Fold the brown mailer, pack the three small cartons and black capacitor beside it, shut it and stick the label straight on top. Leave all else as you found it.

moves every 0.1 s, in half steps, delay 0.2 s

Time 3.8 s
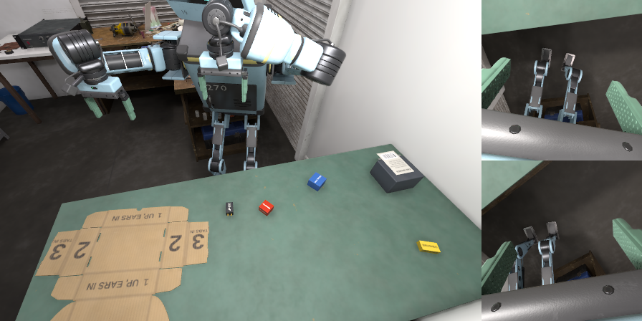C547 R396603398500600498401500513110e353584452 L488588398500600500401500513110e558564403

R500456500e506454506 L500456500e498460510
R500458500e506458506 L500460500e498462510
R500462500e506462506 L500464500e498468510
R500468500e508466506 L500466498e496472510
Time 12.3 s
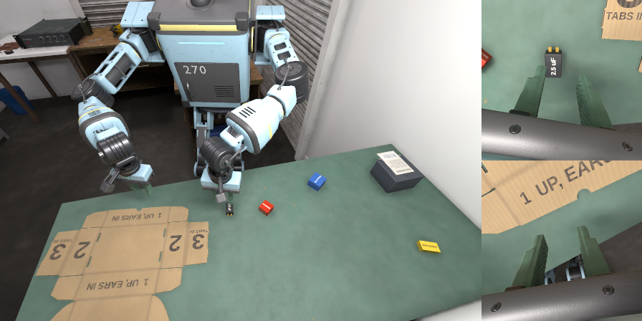C547 R413654353500600500401500514035e366599414 L484653345500600500401500513035e534578397

B521463515
B522462516
B522461517
B522461517
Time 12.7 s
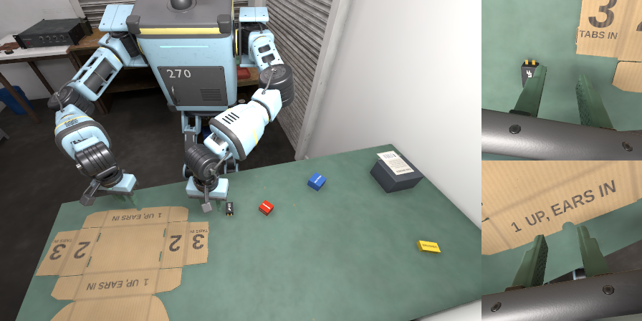C547 R403654343500600500400500509035e353599401 L474653338500600500400500509035e522578393

B522461516
B521462516
B521463515
B520465515
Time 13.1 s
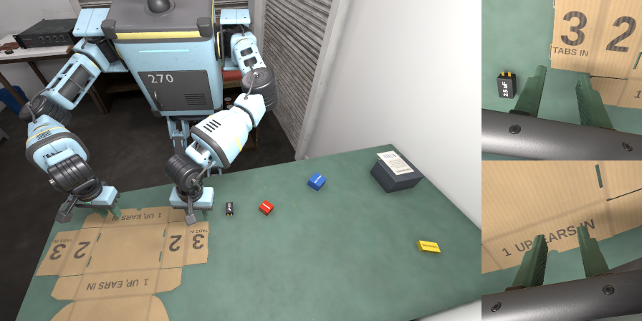C547 R394654331500600500400500504035e341599387 L465653330500600500400500504035e509578387

B519466515
B519467514
B518469512
B516471512
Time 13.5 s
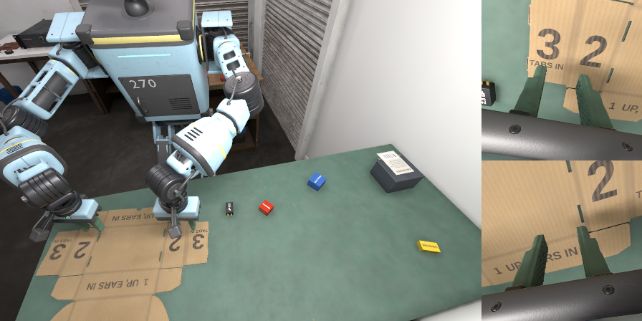C547 R385654320500600500400500499035e330599373 L456653322500600500400500499035e499578381

B514474511
B513477510
B511480509
B510483507
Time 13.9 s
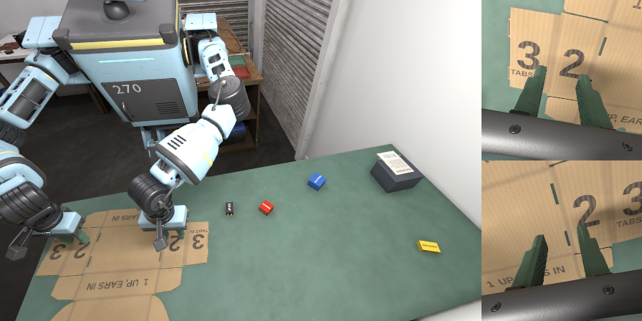C547 R379654311500600500400500496035e322599363 L450653316501600500400501496035e491578377

B508486506
B506489504
B504492503
hold
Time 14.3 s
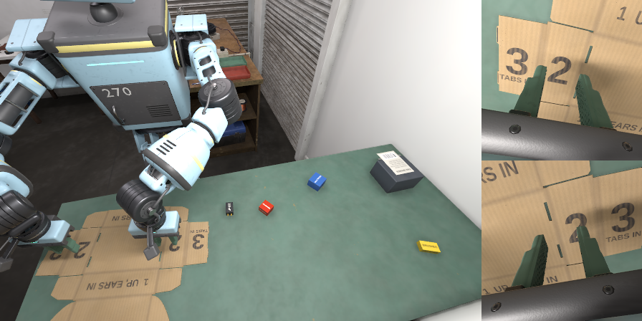C547 R376654306500600501400500494035e318599357 L446653312501600500400501493035e486578374

hold
hold
R498546498 L498532500
R492590496 L492564498
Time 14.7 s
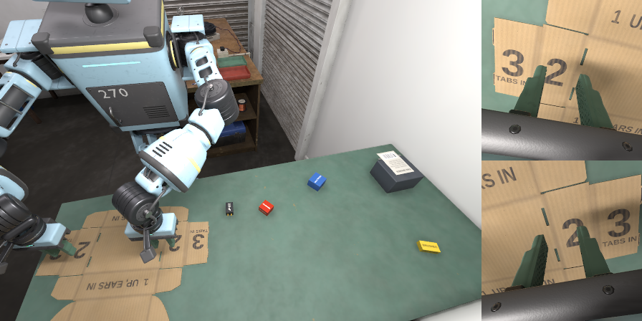C547 R375654305500600500400500493035e318599357 L446653311500600500400501493035e485578373

R492594498 L488582498
R498560498498498500500 L492570496
R500540500 L496558500
R500526500 L498544502
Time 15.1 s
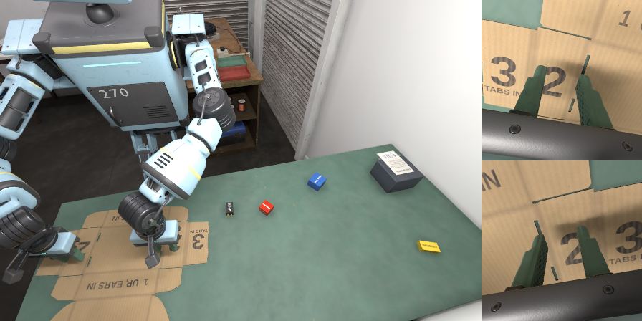C547 R374670304500600501400500493035e320606359 L444666310500600501400500493035e480587373

R500512500 L498532500
R500508502 L500524502
R502508510 L502512512498498502500e516496502
R504508522500498500500 L506508528500496500500
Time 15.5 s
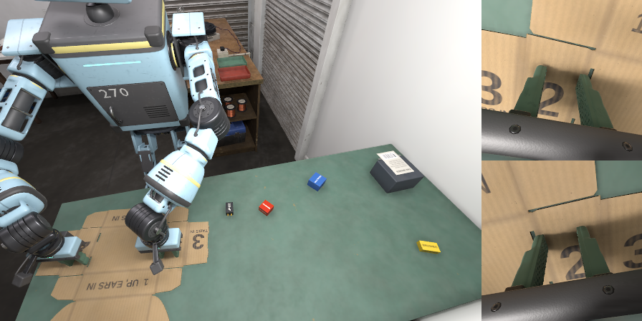C547 R374674304500600500400500493035e321607359 L443675311500600500400500493035e478592374

R507508540502494502500 L507510550502494500500
R509508550502494502500 L509510564502494500500
R509508556502494500500e474508508 L509510574502494500500
R507508556502492500500 L509510574502494500500
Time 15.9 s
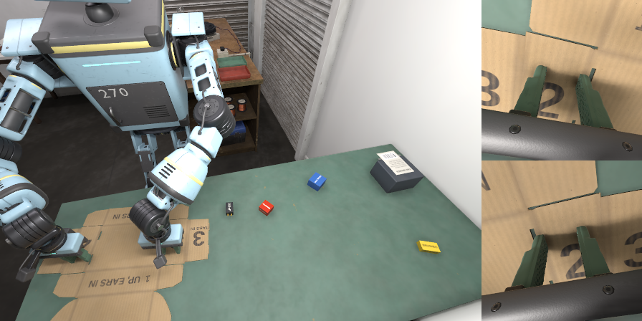C547 R375674309500600499400500490035e317608361 L444675317500600499400500490035e487589376

R505508546 L507510562504494500500
R505506534502496502500 L507508546e526492510
R504494522 L504496528504496500500
R500480504502498500500 L508480510502498502500
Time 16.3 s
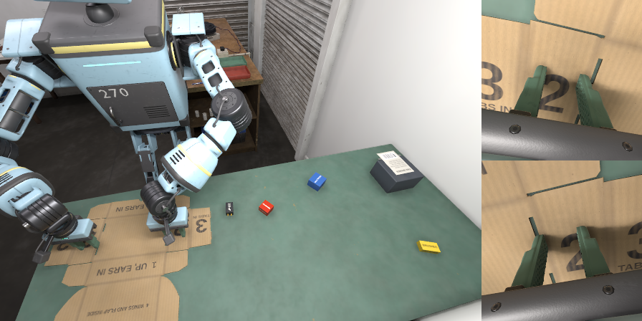C547 R377674318500600499401500487035e313609362 L446675329500600499401500486035e496586379

R487466460502500490500 L529468466500500510500
R475466422502500484500 L549468435498500516500
R471478420504500484500 L549478435498500516500
R481484442502500488500 L535484451498500512500
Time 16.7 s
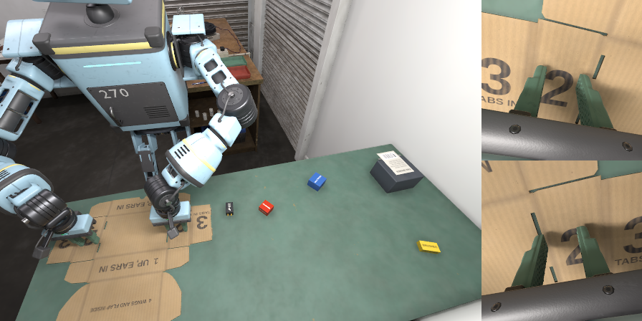C547 R375669314504600500401504486035e312607361 L450670327496600499401496485035e499585381

R490490472500500494500 L518490474498500508500
R498498492
L500502500500500500500
L500502500
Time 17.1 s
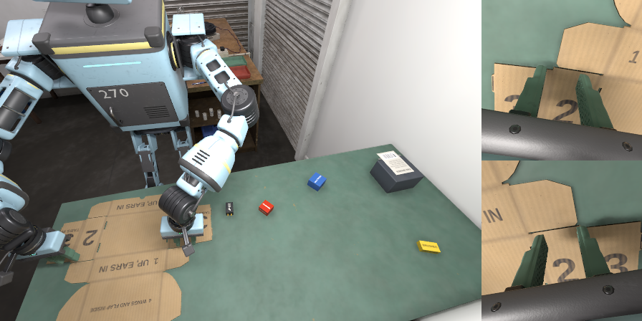C547 R371666304512599502402512485035e313605360 L456667318487599498402487486035e500586381

hold
hold
R498518480 L496518478
R497534462500502500500 L493534460
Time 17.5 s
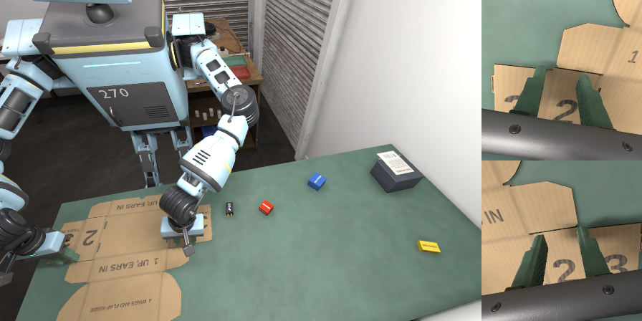C547 R371666304512599502402512485035e313605360 L456667318488599498402488486035e500586381

R498538470 L492538470e454522481
R500528488 L498528486
R500518500 L500518498
R500516502 L500516502
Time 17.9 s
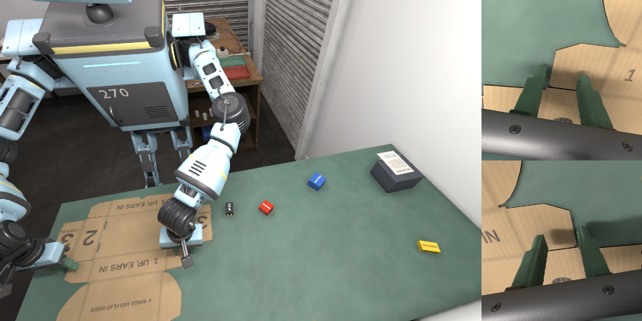C547 R371672298512599502402512486035e320606359 L455673312488599498402488486035e492590378

R500508500 L498510500
hold
hold
R510504502 L490506500
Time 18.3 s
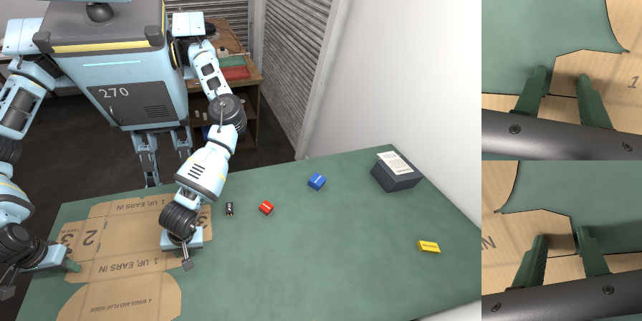C547 R371673298512599501402512486035e320607359 L455675312488599498402488486035e491591378

R518502502 L482504498
R520500502 L480502498500502502500
R512498502 L486500500
R508490500 L490492500
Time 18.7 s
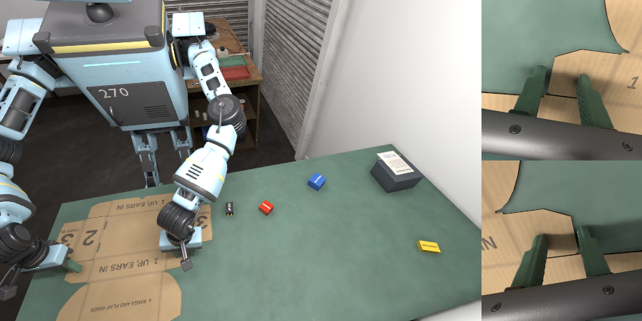C547 R373674299511599501402511486036e322607359 L454675312489599498402489486036e490591377

R508482500 L492482500
R510472502 L490472500
R514466504500500496500e492482494 L486466500500500504500
R522458504502500490500 L478458498498500510500
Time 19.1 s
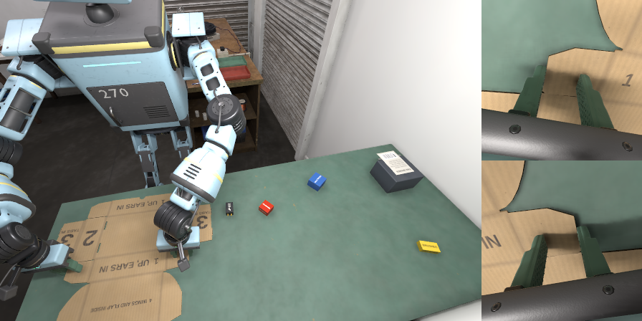C547 R373671298511599501402511486036e321606359 L454672312489599498402489486036e491589377

R532452504502500484500 L468452496498500516500
R542454507502500482500 L458454495498502518500
R550460509504498480500 L450462493498502518500
R556472509504498480500 L444472493498500520500e496496496
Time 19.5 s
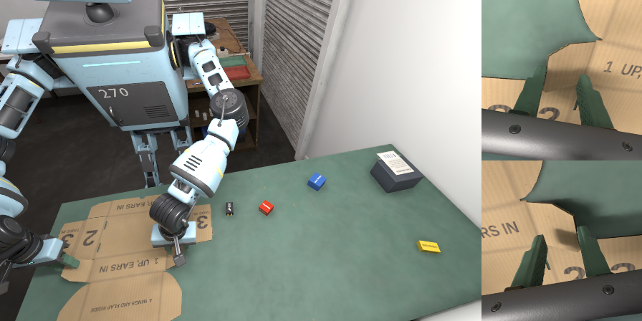C547 R377662299517598502402517487036e319602358 L450663311483598497403482486036e493586378

R560482509502500480500 L438482493498500522500e490502496
R562496509502500480500 L438496493498500520500e486514496
R562508509504500480500 L438508493498500520500e482522496
R556520507502500480500 L444522493498500520500e480530496
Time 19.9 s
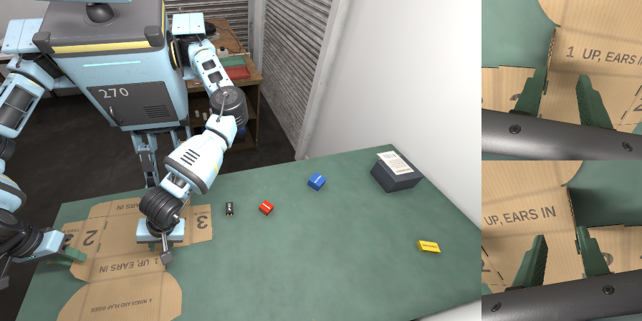C547 R388655301530595504406530487035e322603357 L438656309469595495406469487035e491586377

R552532507502500482500 L450532495500500518500
R540540505502500484500 L458542497500500516500
R530544502502500486500 L468544498498500514500
R524534502502500486500 L474534496498500514500
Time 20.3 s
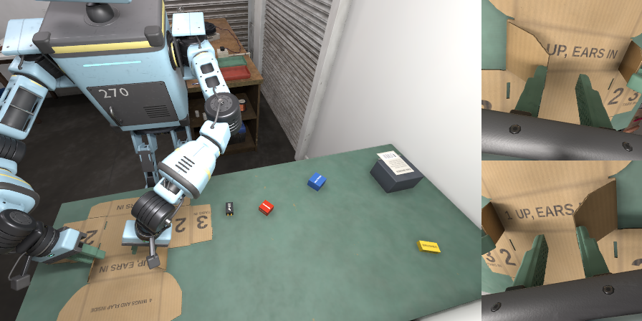C547 R400659303543590506411543487035e328608359 L426660308457590494411456487035e486593376

R518528504502500490500 L482528498498500510500
R512524504 L490526500
R506516502 L496514500
R496494500500500502500 L504492500500500498500
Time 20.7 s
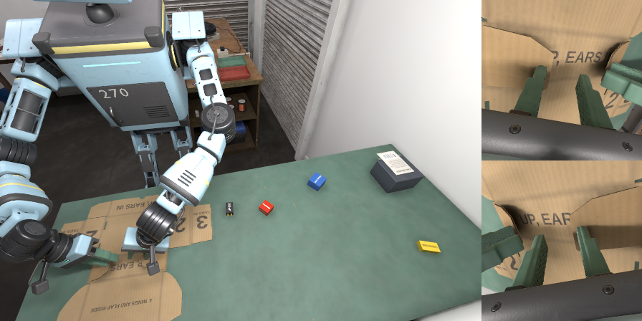C547 R404666303550586507415551488035e331612360 L422668307449586493415449488035e483599377

R486470498498500506500 L512470500502500494500
R474456496498500512500 L526458502502500488500
R464456495498500516500 L536458507502500484500
R450462491498500520500e470466488 L550462509502500480500e528454498
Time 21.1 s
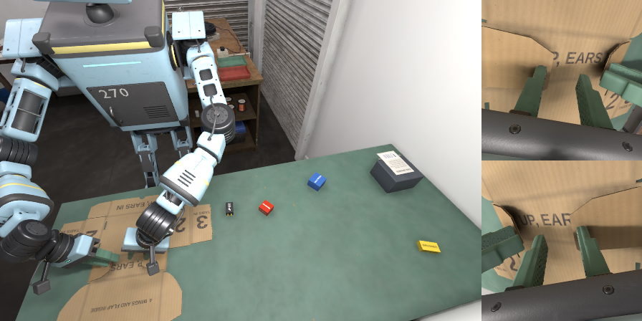C547 R403663303548588506413548488035e328609359 L423664307452587493413452488035e485595376

R442472491498500520500 L558470509504500480500e526456500
R436476489498500520500 L566476509504500480500e528464504
R432482497498500520500 L566482517504500480500e532470508
R432490527498500520500 L557490547502500480500e550470519
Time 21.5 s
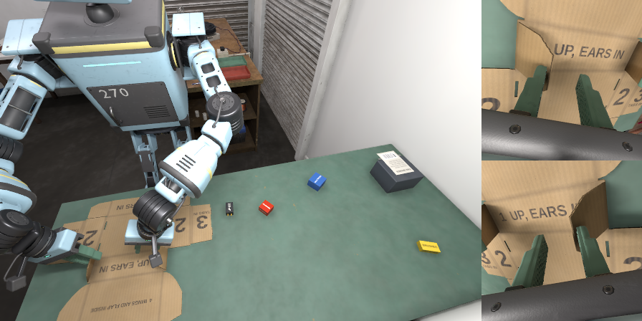C547 R392655301535594505407535487035e322603357 L435657309465594495407465487035e492586377

R429500559498500520500 L549502577502500480500e562470529
R423516567498500518500 L553516585502500482500
R417528555498500514500 L563526575504500486500
R413538543500500510500 L573538565504500492500
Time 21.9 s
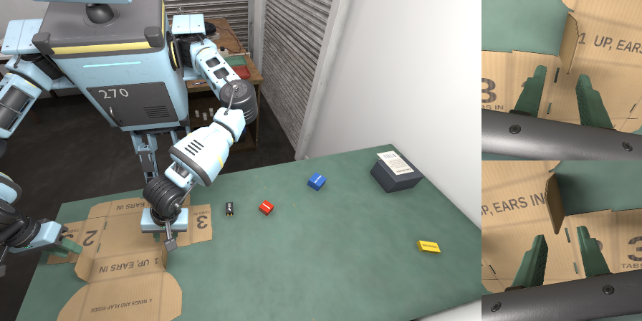C547 R377654309520598502403521487035e307602361 L447656321480598496403479486035e504580383

R411542533500500506500 L577544557502500494500
R412544529500500504500 L577544555502502494500e549506547
R416544527500500504500 L571544551e541506543
R448544517 L544544531500500498500
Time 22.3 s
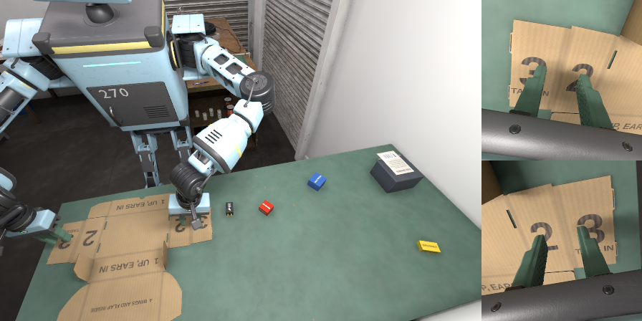C547 R355664319513599501402513486035e291605370 L465665336487599498402487486035e517581393

R484544508502498502500 L516544510
R500534500 L502536498
R500524498 L500526498
R498514500 L498512500
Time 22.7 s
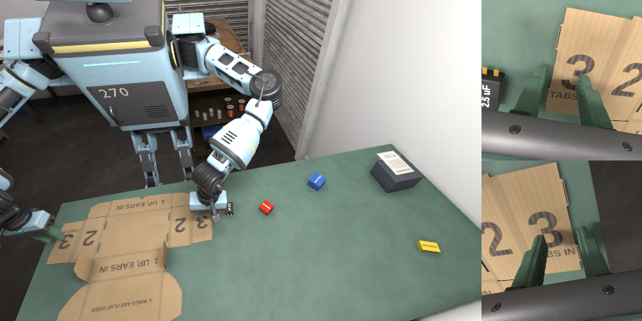C547 R348671321512599502402512486035e288607374 L471673340487599498402487486035e519585396

hold
hold
R512502502 L488504500
R520500502 L478502500
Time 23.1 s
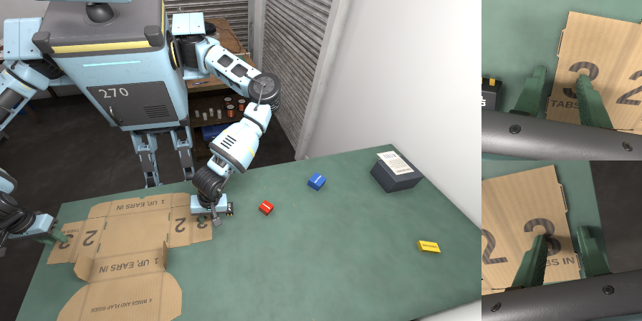C547 R348674321512599501402512486035e288607374 L471675340488599498402488486035e519585396

R520500500 L476502500
R510498498 L486500500
R506490498 L492492500
R506482500 L492484500500500502500
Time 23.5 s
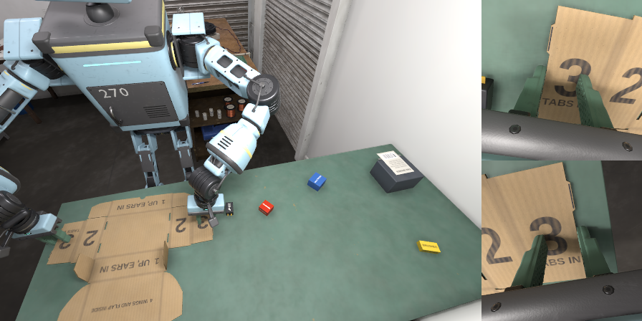C547 R351674321511599502402511486036e290608373 L469675340489599498402489486036e517585395

R508472502 L490472498
R512466502500500496500e496484494 L486466498500500504500
R522456502500500490500e494482494 L478456496498500510500
R532452504502498484500 L468452496498500516500
